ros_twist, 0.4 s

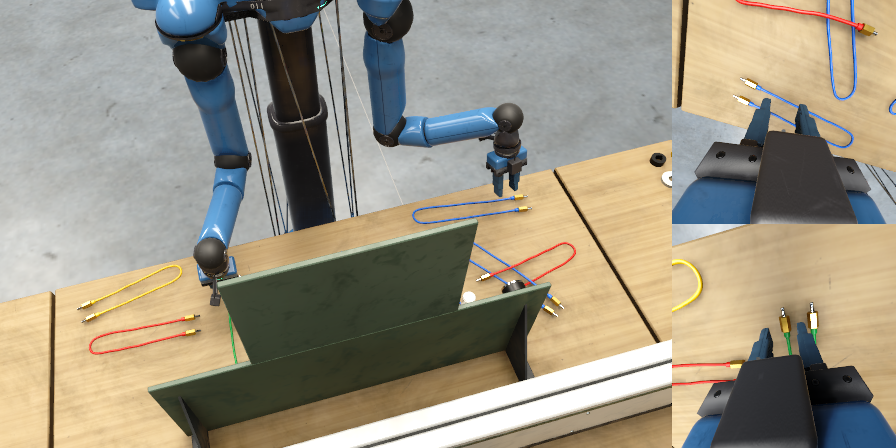R 325 -316 46, -21 -4 -98, 0 100 -4, 37. L 298 491 132, 25 4 -97, 17 -99 0, 37. Base. Camera 1206 -140 1473, -57 10 -82, 24 97 -6

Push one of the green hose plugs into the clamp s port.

right_twist: {linear: {x: 0.002, y: 0.000, z: -0.069}, angular: {x: 0.11, y: 0.24, z: -0.06}}
right_gripper: {position: 0.029}
left_twist: {linear: {x: 0.000, y: 0.000, z: 0.000}, angular: {x: 0.00, y: 0.00, z: 0.00}}
left_gripper: {position: 0.037}
cmd_vel: {linear: {x: 0.000, y: 0.000}, angular: {z: 0.000}}
